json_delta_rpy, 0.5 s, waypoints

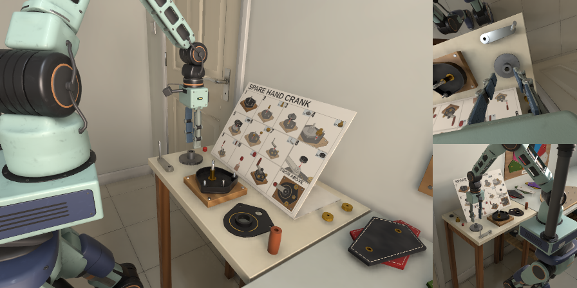R 419 231 82, 1 -1 -100, -4 100 -1, 48. Base. Camera 88 -520 416, 45 80 -39, 88 -47 5

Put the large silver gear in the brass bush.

{"arm": {"position": {"x": 1.1, "y": 10.8, "z": -9.5}, "rotation": {"roll": 0.6, "pitch": -0.3, "yaw": 0.0}}, "base": {"forward": -0.2, "left": 0.0, "turn_left": 0.0}}
